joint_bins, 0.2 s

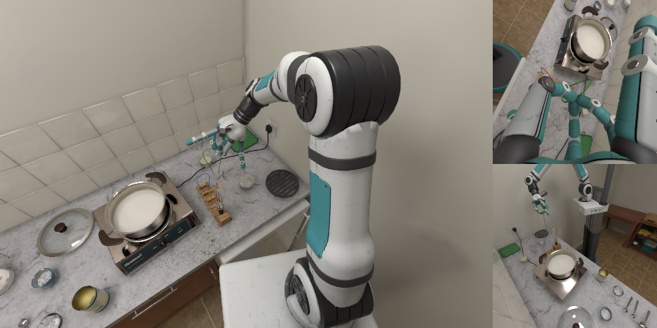R joints -3 22 106 43 65 -18, 542 185 422, -12 62 -78, 99 0 -15, 2, tips 0 -8 133, 110 -36 132, 6 7 134, -7 7 133, -107 -35 134. Torso joints 972. Base. Camera 17 174 1001, 61 -11 -79, -18 -98 0

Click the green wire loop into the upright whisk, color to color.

127 102 158 139 109 144 0 128 128 128 128 128 128 128 128 128 128 128 128 128 128 128 128 128 128 128
